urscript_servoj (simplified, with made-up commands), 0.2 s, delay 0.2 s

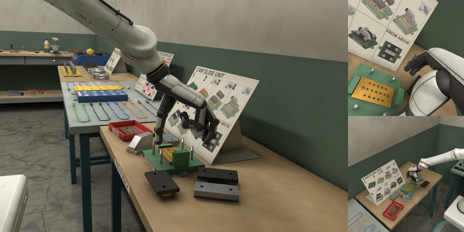R joints -15 3 118 -39 32 38, 612 113 102, 0 0 -100, 99 -14 1, 120, tips 21 -4 177, 34 137 178, 9 137 178, -14 57 94, -30 56 85. Torso joints 457. Base. Camera 316 -655 389, 32 91 -26, 95 -32 4
servoj([-0.2580, 0.0501, 2.0568, -0.6735, 0.5557, 0.6571])
rq_move(31)
set_thumb([0.021, -0.004, 0.177])
set_index([0.034, 0.137, 0.178])
set_middle([0.009, 0.137, 0.178])
set_ring([-0.014, 0.057, 0.094])
set_little([-0.030, 0.056, 0.085])
set_torso([0.457])
set_base([0.000, 0.000, 0.0000])

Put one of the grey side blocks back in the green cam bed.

servoj([-0.1297, 0.0771, 2.0476, -0.6914, 0.5475, 0.6956])
rq_move(30)
set_little([-0.030, 0.055, 0.084])
set_base([0.000, 0.000, -0.0004])
